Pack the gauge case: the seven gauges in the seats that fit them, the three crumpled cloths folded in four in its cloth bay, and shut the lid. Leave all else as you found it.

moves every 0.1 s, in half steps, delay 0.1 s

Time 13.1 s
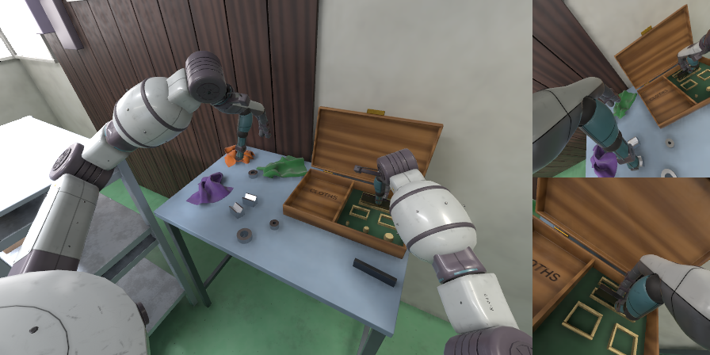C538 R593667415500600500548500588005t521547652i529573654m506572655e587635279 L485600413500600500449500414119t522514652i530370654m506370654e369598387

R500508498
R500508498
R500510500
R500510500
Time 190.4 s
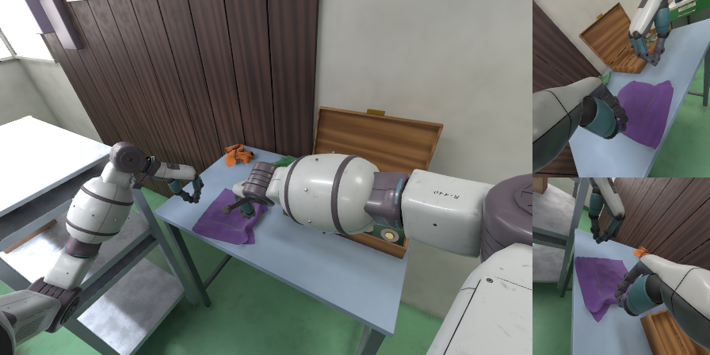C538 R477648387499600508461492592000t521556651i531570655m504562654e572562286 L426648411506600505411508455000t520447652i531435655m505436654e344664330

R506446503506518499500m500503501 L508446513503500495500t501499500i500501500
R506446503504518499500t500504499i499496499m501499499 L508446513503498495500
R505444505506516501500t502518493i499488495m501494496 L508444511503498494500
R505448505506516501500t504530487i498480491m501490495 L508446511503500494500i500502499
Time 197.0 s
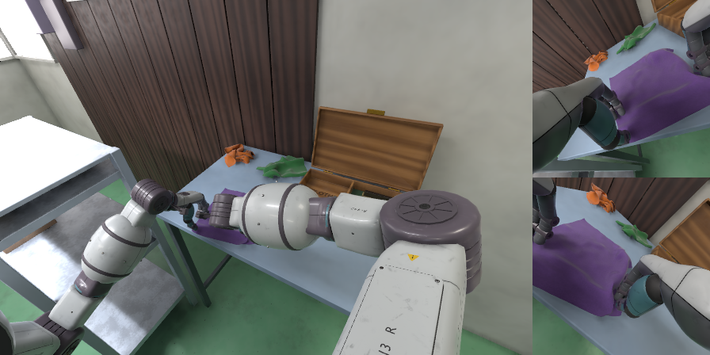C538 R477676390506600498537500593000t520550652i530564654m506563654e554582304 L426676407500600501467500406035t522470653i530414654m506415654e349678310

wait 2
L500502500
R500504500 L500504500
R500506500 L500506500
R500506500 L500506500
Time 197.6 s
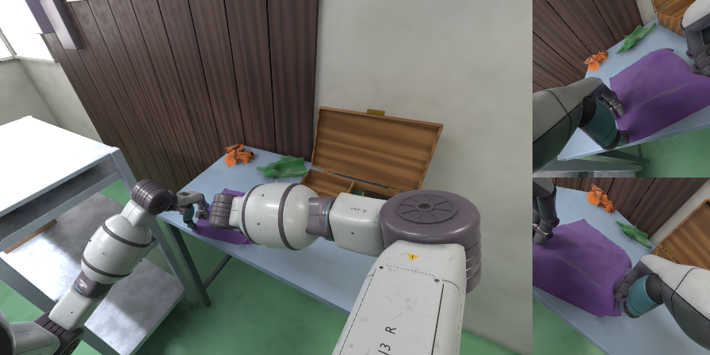C538 R477676390506600498537500593000t520550652i530564654m506563654e554582304 L426677407500600501467500406035t522470653i530414654m506415654e349678309

R502504500t502508498i499493498m500496499 L500506500
R502506500t504521493i499485495m501492497 L500506500
Rt505532486i498477490m501488495 L500506500
Rt506532485i498477489m501489494 L500508500
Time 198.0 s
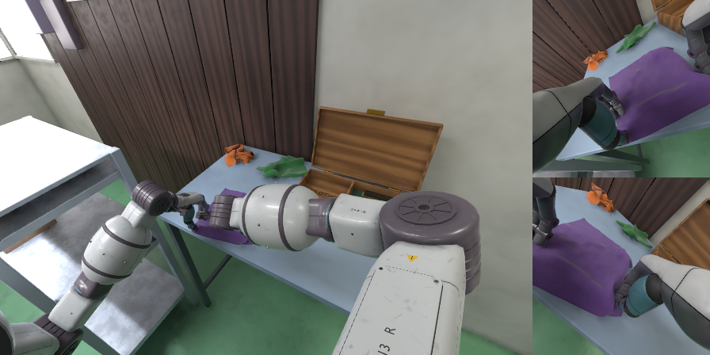C538 R477677390506600498537499593000t520552652i530563655m506560654e554583304 L426678407500600501467501406035t522470653i530414654m506415654e349678309

Rt506532485
Rt506531485i497478489m502491495
Lt500497500i499502500m500501500
Lt500493499i499504499m500502499
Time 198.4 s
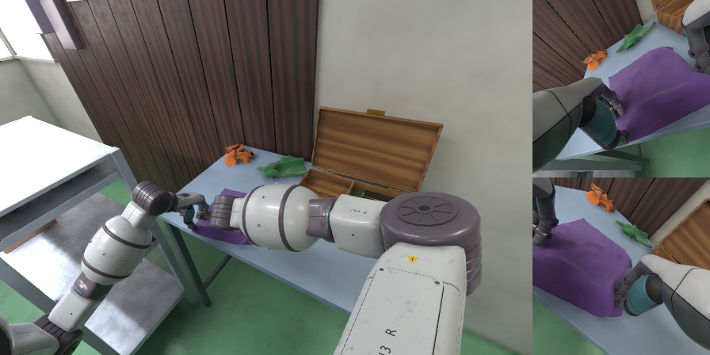C538 R477677390506600498537499593000t520553652i531562654m505558653e554583304 L426678407500600500467500406035t521470653i530415654m506415654e349678309

Lm500502500
Lt501492498i500504499m500503499
Lt502483496i500510498m500506499
Lt503473491i500517495m500509497
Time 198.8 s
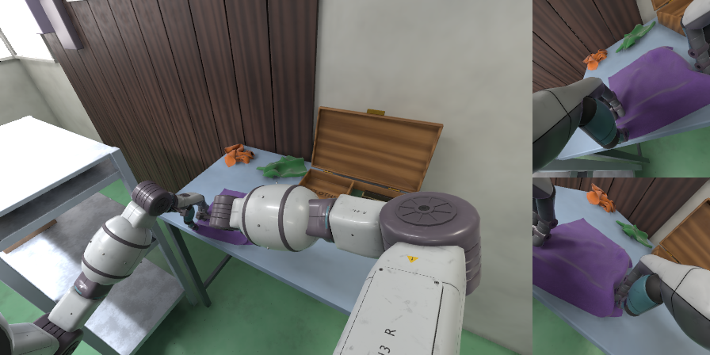C538 R477677390506600498537499593000t520553652i530562654m505559653e554583304 L426678407500600500467500406026t521464652i529419653m506417654e349678309

Lt503475491i500517495m500509498
Lt502483493i500512496m500508498
L502502500t502485494i500512496m500506499
L502504502t502484494i500513496m501505499
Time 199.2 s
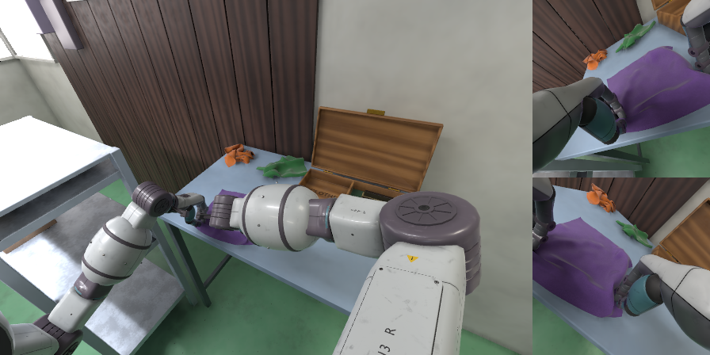C538 R477677390506600498537499593000t520553652i530562654m505559653e554583304 L426679407500600501467500406000t523447648i530428651m506427651e349678308

Lt502483493i500515495m501504499
L500506502t501482493i499516495m500504500
Lt501481492i499517494m500504500
Li499517494m500504500
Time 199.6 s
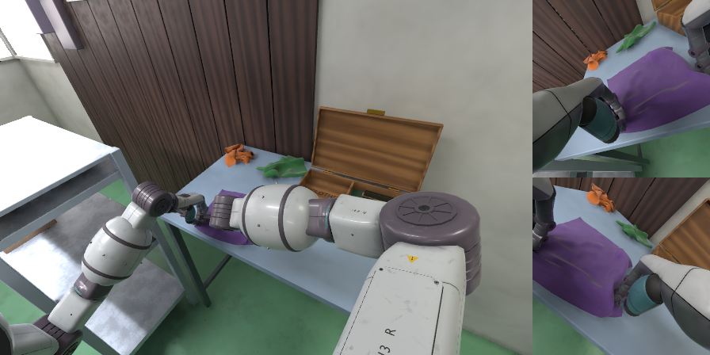C538 R477677390506600498537499593000t520553652i530562654m505559653e554583304 L426678407500600501467501406000t524447649i530429652m506432651e349678308

Lt502479491i500518493m500504499
Li500519493m500504499
L500506500498500500500t502478491m500504499
Lm500504498
Lt501477490i498520492m500505498
Li498521492
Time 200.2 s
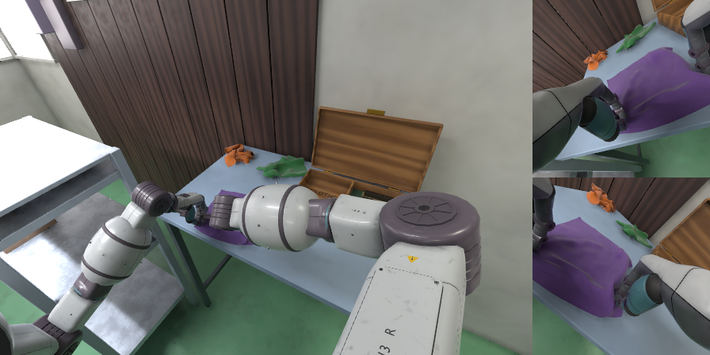C538 R477677390506600498537499593000t520553652i530562654m505559653e554583304 L426678407500600501467501406000t524446650i531429654m506435651e349678308

Lt501476489
L500506502m501505498
Li499522491
Lt502475488
Lm500505498
Lt502474488
hold
Li499522491
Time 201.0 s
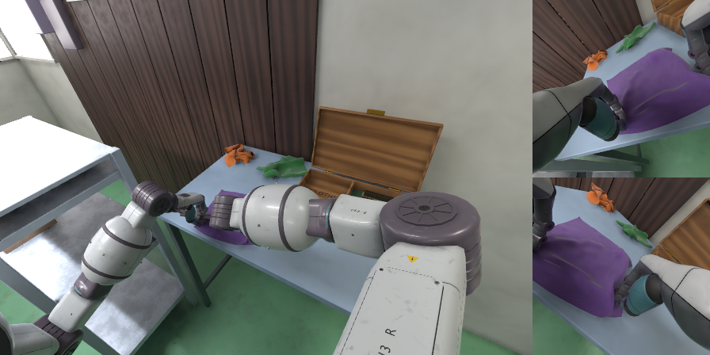C538 R477677390506600498537499593000t520553652i530562654m505559653e554583304 L426678407500600501467501406000t523447651i529430654m506436652e349678309

hold
Lm501505498
L498506502
Li500523490m500506497
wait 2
R503504495 Lt504473488
R507504491 Lm501505498
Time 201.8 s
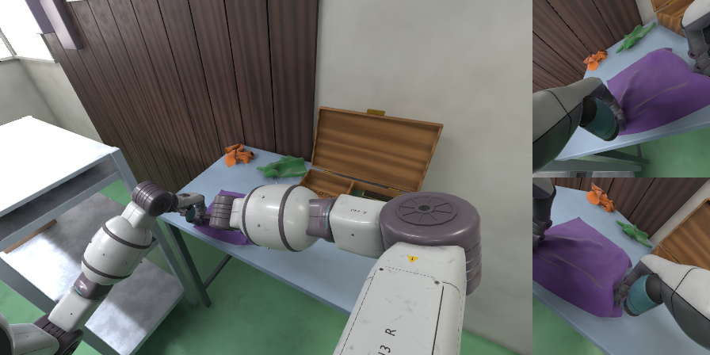C538 R477677389506600498537499593000t520553652i530562654m505559653e555583304 L426678407500600501467501406000t521447651i526429654m505437651e349678309

R509504489
R509504489
R511504488 Lt504473487i503524490m501506497
R511504488
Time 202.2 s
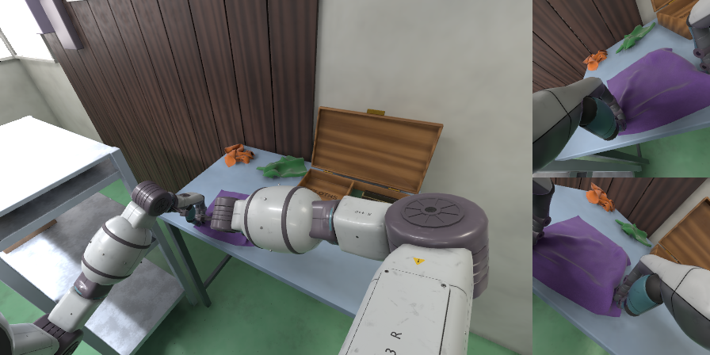C538 R478677387506600498537499593000t520553652i530562654m505559653e556582302 L426678407500600501467501406000t521447651i526429654m506437652e349678309

R511504488
R511504488
R511504488 Lt502472487
R510504486
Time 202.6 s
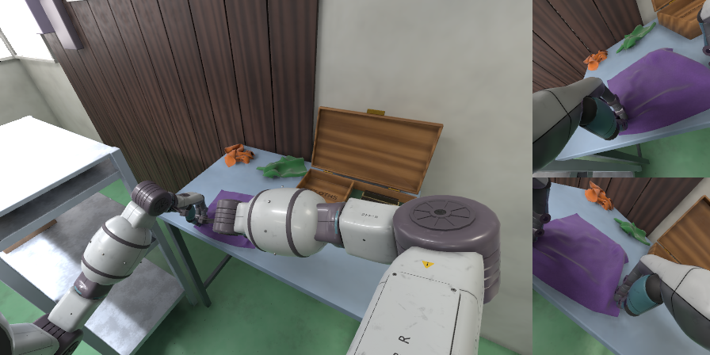C538 R480677385506600498537499593000t520553652i530562654m505559653e559582300 L426678407500600501467501406000t524447651i532431654m506437652e349678309

R510504486
R511504488
R507504493
hold
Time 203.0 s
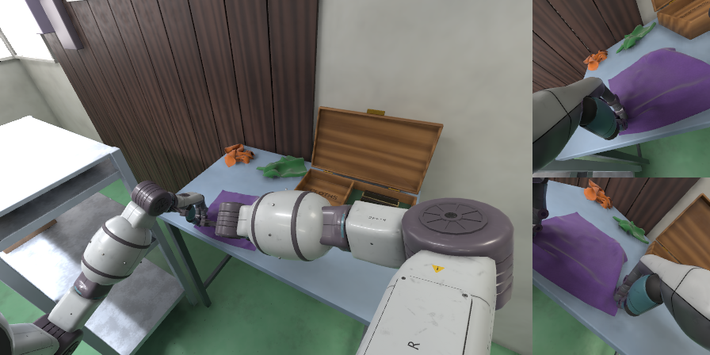C538 R482677382506600498537499593000t520553652i530562654m505559653e561582299 L426678407500600501467501406000t524447651i532430655m506437652e349678309

hold
R500498500
R500492500498496500500t505520491i498487494m501499498
R500488500498494502500t503497499i500506499m500512501
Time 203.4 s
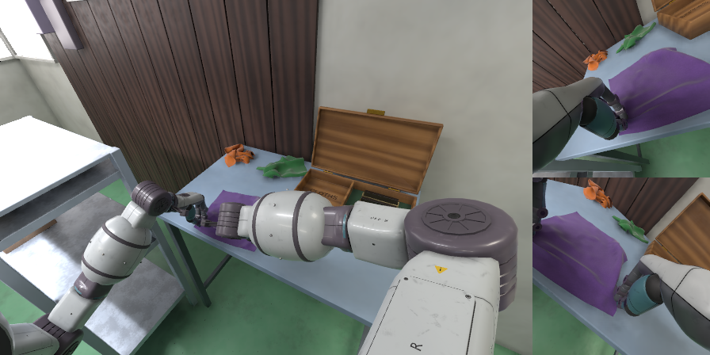C538 R482676382506600498536500593000t520553652i530563655m505559653e561581298 L426678407500600501467501406000t524447651i532430655m506437652e349678309

R498486500498492502500t502480501i500518501m500525503
R496490503500492502500t502477502i501520500m500518501
R494494503500490502500m501515500
R494498503500490502500
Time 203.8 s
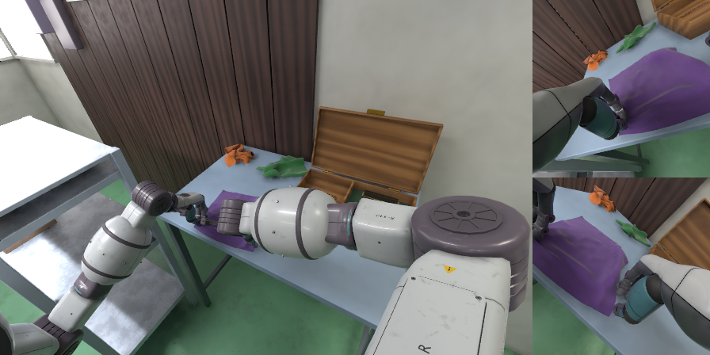C538 R481674382505600498530500595028t522533653i530582655m505581654e562579297 L426678407500600501467501406000t524447651i532430655m506437652e349678309

R494498503500492500500i500503500
R492498503500492500500
R490498503500492502500
R492498503500490502500
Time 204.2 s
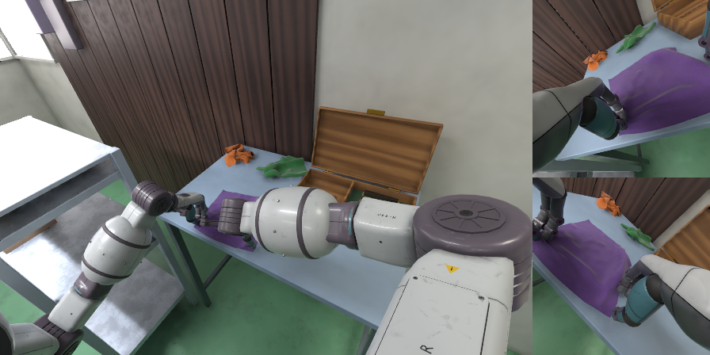C538 R480674382505600498524500597034t522530653i530585655m506585654e562579297 L426678407500600501467501406000t524447651i532430655m506437652e349678309

R494498503500492502500
R494498503500492502500
R494498503
hold
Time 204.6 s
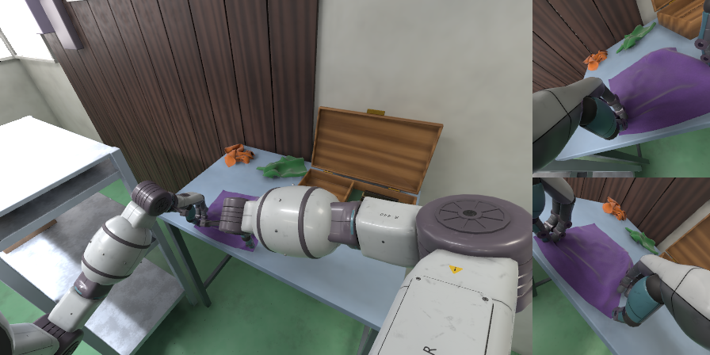C538 R478673383504600499519500598034t522530653i530585655m506585654e563578297 L426678407500600501467501406000t524447651i532430655m506437652e349678309

hold
hold
R500506502
R500510502500498500500
R500514502
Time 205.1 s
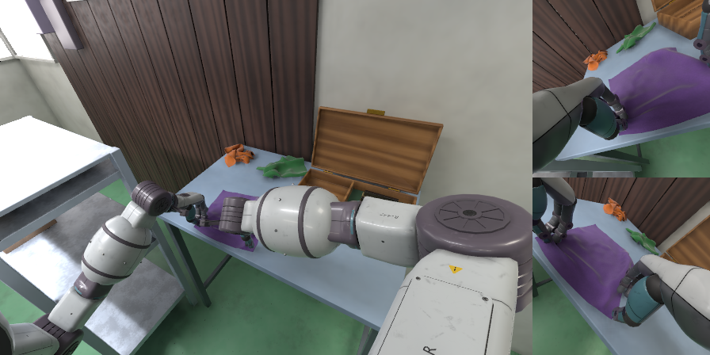C538 R478673383504600499519500598034t522530653i530585655m506585654e563579297 L426678407500600501467501406000t524447651i532430655m506437652e349678309

R500514502500498502500
R500514500
R500512500
hold
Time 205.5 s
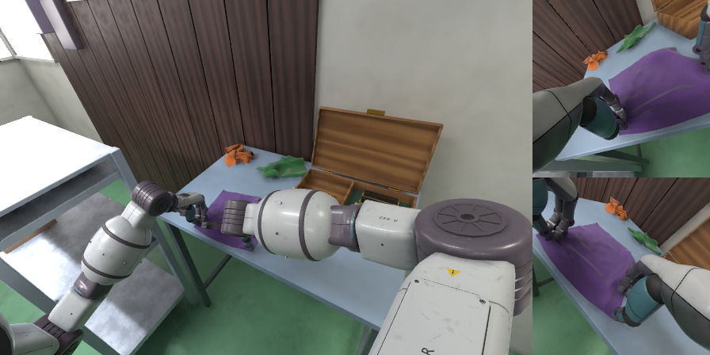C538 R478676383503600499518500598034t522530653i530585655m506585654e563580296 L426678407500600501467501406000t524447651i532430655m506437652e349678309

hold
hold
hold
R500504502
R500506502
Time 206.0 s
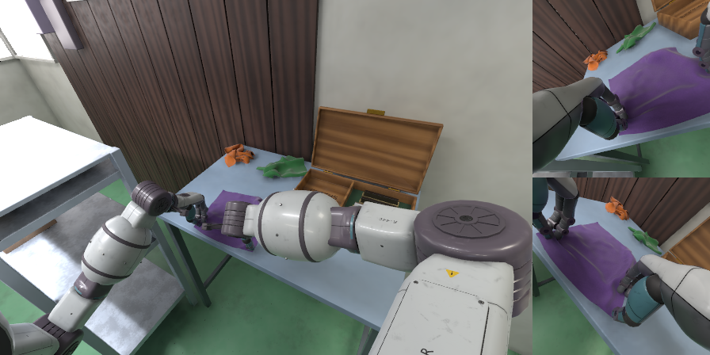C538 R478677383503600499517500598034t522530653i530585655m506585654e563581297 L426678407500600501467501406000t524447651i532430655m506437652e349678309

R500508500
R500508500
hold
R500506500500500500500
hold
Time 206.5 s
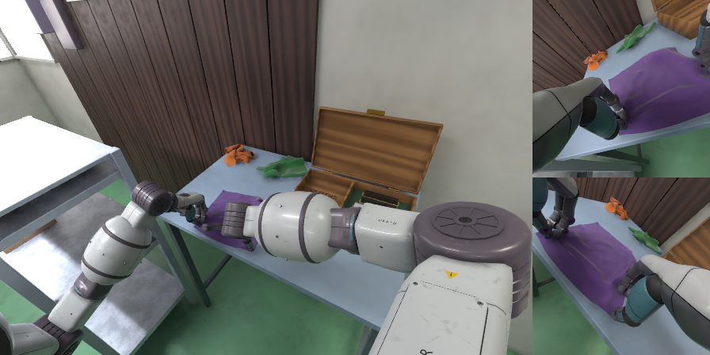C538 R478677383503600500517500598034t522530653i530585655m506585654e563581297 L426678407500600501467501406000t524447651i532430655m506437652e349678309

hold
Rt500503500i500499500m500499500
Rt500507500i500495500m500495500
hold
Rt500506500i500495500m500495500
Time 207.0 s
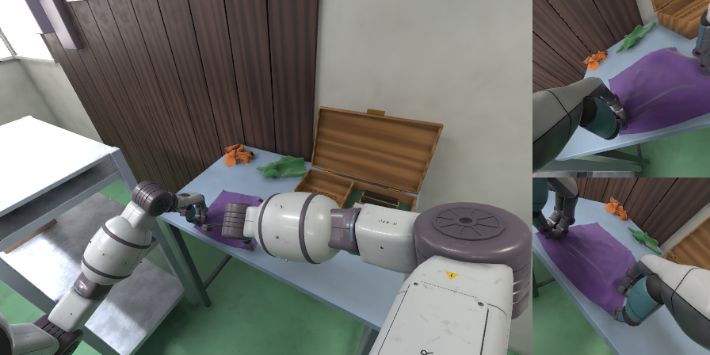C538 R478677383503600500517499598028t522534653i530582655m506582654e563582296 L426678407500600501467501406000t524447651i532430655m506437652e349678309

R502508500t500505500i500495500m500495500
R502506500t500505500i500495500m500495500
Rt500505500i500495500m500495500
Rt499506500i500495500m500495500
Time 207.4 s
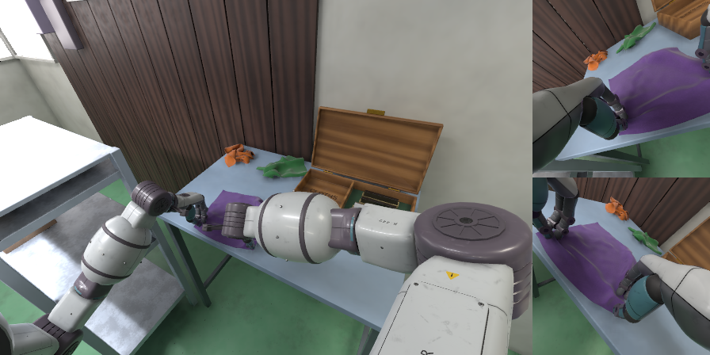C538 R478677383503600500517500598016t522539654i530577655m506576654e563582296 L426678407500600501467501406000t524447651i532430655m506437652e349678309

Rt500506499i500495500m500495500
Rt500507499i500495500m500495500
R500506502t500506499i500495500m500495500
Ri500495500m500495500
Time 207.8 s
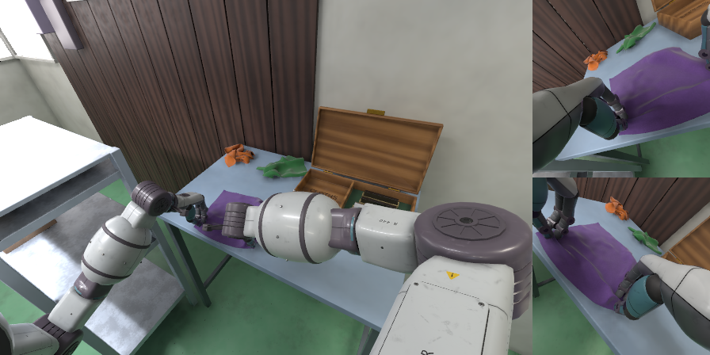C538 R478677383503600500517500598006t522545653i530571655m506571654e563582296 L426678407500600501467501406000t524447651i532430655m506437652e349678309

Rt500503500i500495500m500495500
Rt500503500i500494500m500495500
Rt500504500i500494500m500495500
Rt500506500i500499499m500495500
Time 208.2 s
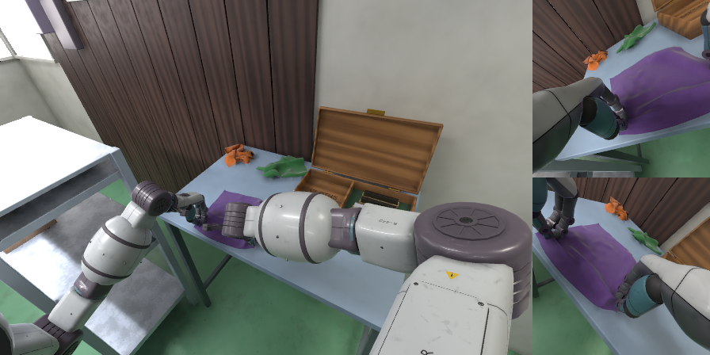C538 R478677383503600500517500598000t521547654i530566656m506564655e563582296 L426678407500600501467501406000t524447651i532430655m506437652e349678309

Rt501509497i499493497m500497498
Rt502523492i499483494m500492496
Rt504535485i498475489m501488493
Rt505540482i498473487m501487493
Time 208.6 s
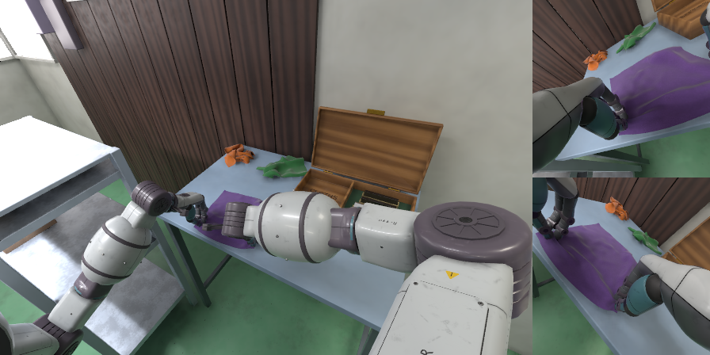C538 R478677383503600500517500598000t521547654i530564655m506562655e563581296 L426678407500600501467501406000t524447651i532430655m506437652e349678309

Ri497475488
hold
Rt506537483
hold
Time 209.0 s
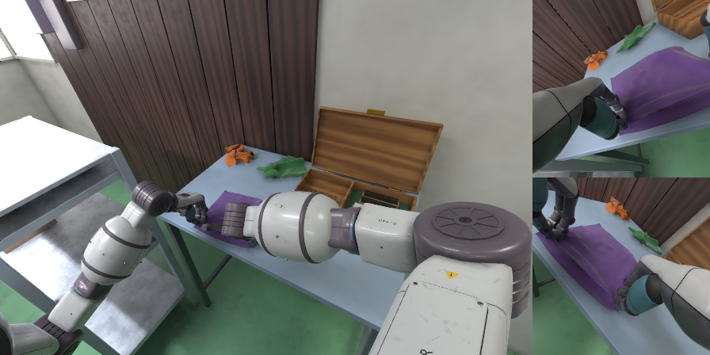C538 R478677383503600500517500598000t519549654i530562655m504561654e563582297 L426678407500600501467501406000t524447651i532430655m506437652e349678309

hold
hold
R502508500
hold
R502506500
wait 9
R500502500500502500500 L502502502
R500494500500504500500 L502494502498502500500
R500484502500506502500 L502482502500504500500
R500474502500506502500 L503472504500504500500
R500470500500508502500 L503468504500504500500
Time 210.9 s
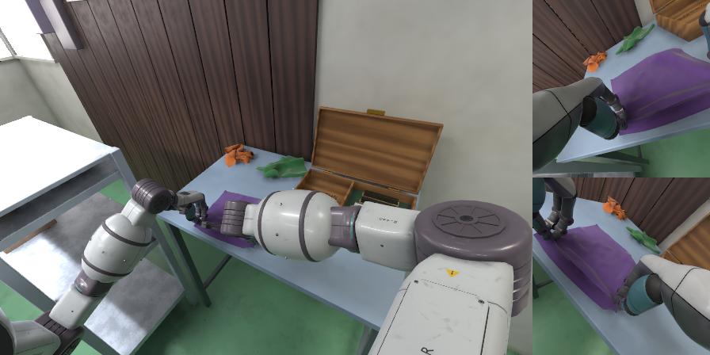C538 R478674384502600500521500598000t519549654i530561655m504561654e563580296 L426675408500600500465500406000t524447651i532430655m506437652e349677311

R498470498500508502500 L505468503498506500500
R500472500500508502500 L503470504498506502500
R500472502500508500500 L503472504
R498478502500506500500 L502476502500504500500
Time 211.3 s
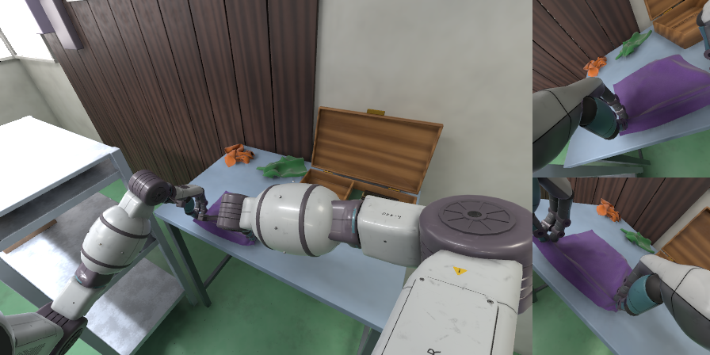C538 R478668383501600500527500596000t519549654i530561655m504561654e563578296 L427668408499600500462500408000t524447651i532430655m506437652e349675316

R498484500500504500500 L502482500
R500492498
L502496502
hold
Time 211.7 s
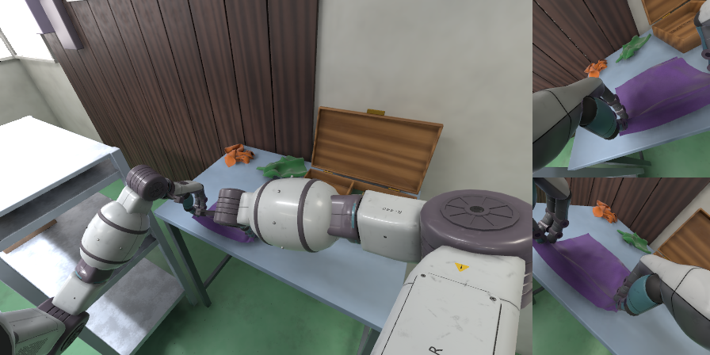C538 R478666383500600500528500596000t519549654i530561655m504561654e563576296 L427666408500600500461500408000t524447651i532430655m506437652e349674318

hold
hold
hold
hold
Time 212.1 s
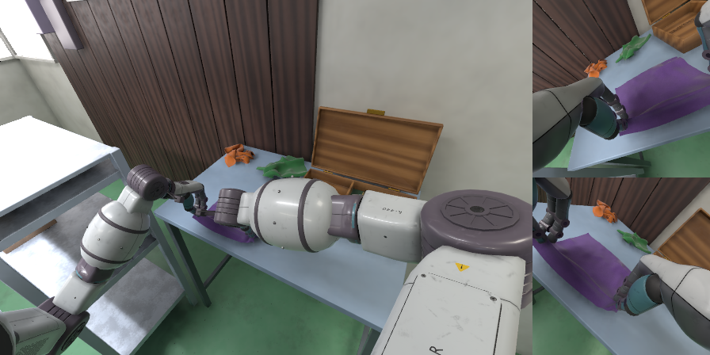C538 R478666383501600500528500596000t519549654i530561655m504561654e563576296 L427666409500600500461500408000t524447651i532430655m506437652e350674318

hold
hold
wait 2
R501492504502500502500 L500492500502500500500
R503480506506500501500 L500482500504500497500
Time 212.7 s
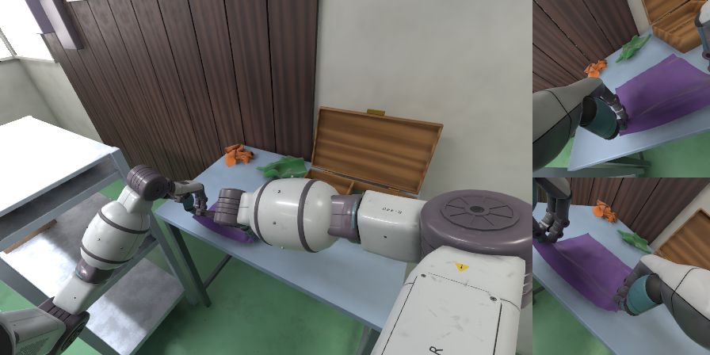C538 R478666383500600500528500596000t519549654i530561655m504561654e563576296 L427666409500600500461500408000t524447651i532430655m506437652e350674318

R507466509508498501500 L502468500507500495500
R510460513510498499500 L502460500509500493500
R510454517512498498500 L502458500509498493500
R510454515514496500500 L502458500509498495500
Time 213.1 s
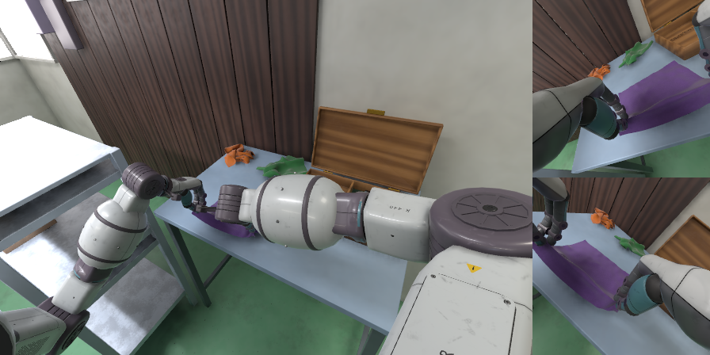C538 R479659386501600506527494596000t519549654i530561655m504561654e565573294 L428659409504600505461506408000t524447651i532430655m506437652e350674318

R510456515514496500500 L502458502509498495500
R510456515514498500500 L504458501511500492500
R510456515512498498500 L504458499511500492500
R510454515512496498500 L502458500509498493500
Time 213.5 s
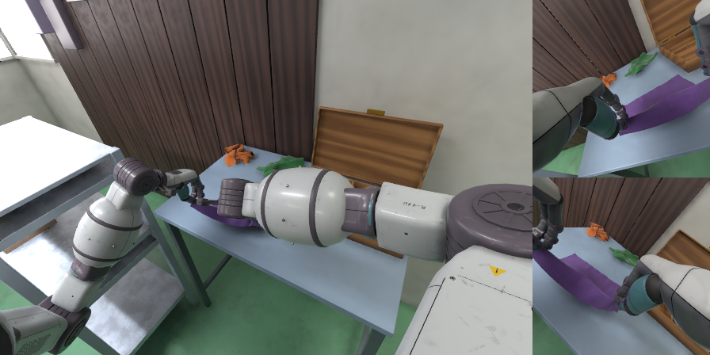C538 R481649390500599516525484596000t519549654i530561654m504561654e568570291 L429650409508599512462515409000t524447651i532430655m506437652e350673319

R510456515514496500500 L502456500509498493500
R510458515514496500500m503489494e514482484 L504458497509498495500
R512458516512492500500 L506458497511496494500
R513456518514486500500 L505458495511494494500
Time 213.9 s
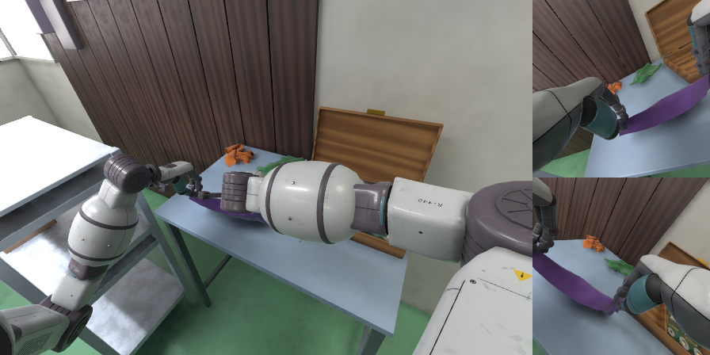C538 R483641392500597524522477595000t519549654i530561654m505561654e570567289 L429642409512598518464521409000t524447651i532430655m506437652e351673321

R512460516514482500500m501488494 L505460493511492494500
R514462516514482500500 L507460491514492496500
R515462518512482500500 L509458493514490496500
R513462518512480502500 L509458491514490496500
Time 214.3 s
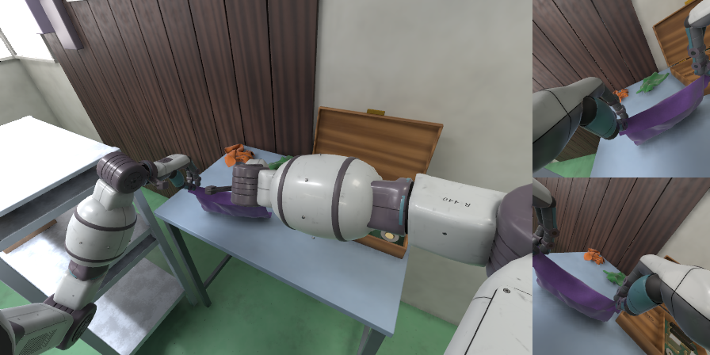C538 R486632397497594534510467594000t519549654i530561654m507561655e575564283 L431632408515595529470532410000t524446651i532430655m506437652e354673322

R513460520514480502500 L507460491514490496500
R515462518514482500500 L507460491514490496500
R515460518514482500500 L509460491514490496500
R513462518514482502500 L509460491512490496500
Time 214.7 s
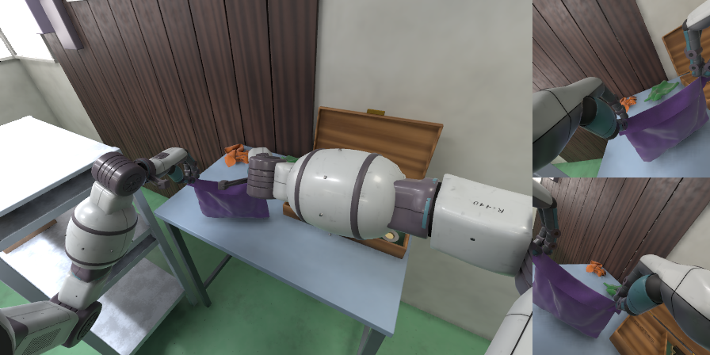C538 R488623401493591541498458591000t519550654i530561654m507561655e579563278 L433624407515591539478541412000t524446651i532430655m506437652e358674324

R512470516510484501500 L507468493510492497500
R510480511508488501500 L505476495508494497500
R503488506 L502488498
L500498500502498500500
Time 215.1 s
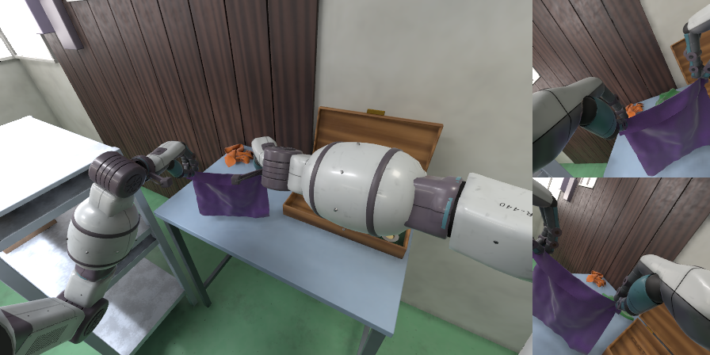C538 R490617404488588547489452587000t519550654i530561654m507561655e581563275 L434617406515588545484548414000t524446651i532430655m506437652e360673326

L500500500
hold
hold
hold
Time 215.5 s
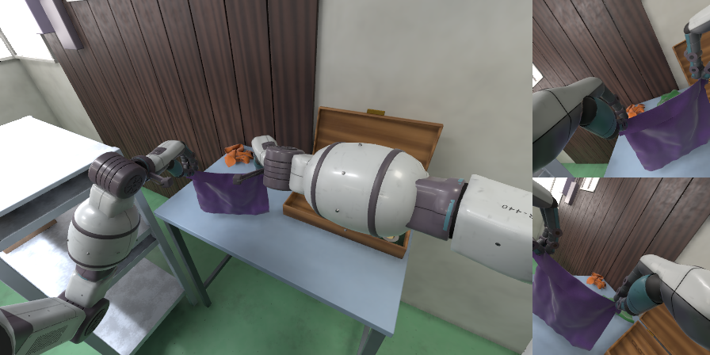C538 R490617404488587547489452587000t519550654i530561654m507561655e581563275 L434617406515588546484548414000t524446651i532430655m506437652e360674325

hold
hold
hold
hold
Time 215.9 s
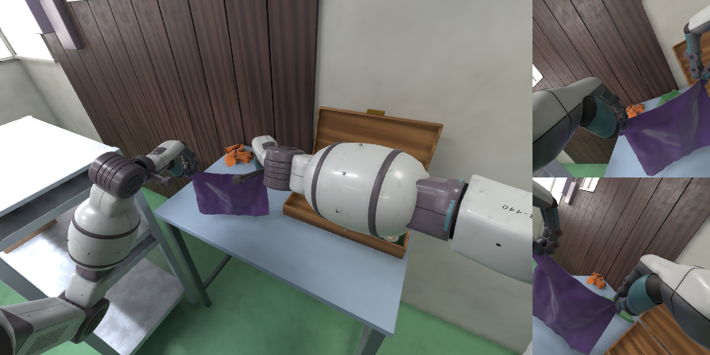C538 R490617404487587547489452587000t519550654i530561654m507561655e581563275 L434617406515588546484548414000t524446651i532430655m506437652e360673325

hold
hold
hold
hold
